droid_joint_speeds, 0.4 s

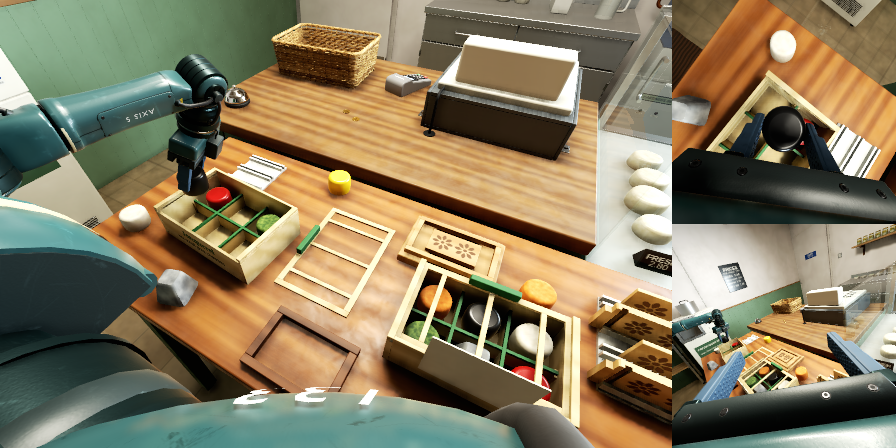R joints -3 38 47 120 -66 79 -36, 379 -343 1209, 63 77 -7, 77 -63 -5, 110. L joints 58 74 -60 89 -118 101 123, 408 553 998, -14 37 -92, 93 37 1, 52. Torso joints 470. Base. Head 30 46. Camera 99 40 1399, 60 35 -72, 50 -87 0

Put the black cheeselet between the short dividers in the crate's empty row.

[0.00, 0.00, 0.00, 0.00, 0.00, 0.00, 0.00, 0.00, -0.10, -0.10, 0.05, 0.27, 0.20, 0.29, 0.95, 0.55, 0.000, 0.000, 0.000, 0.000, 0.00, 0.00]
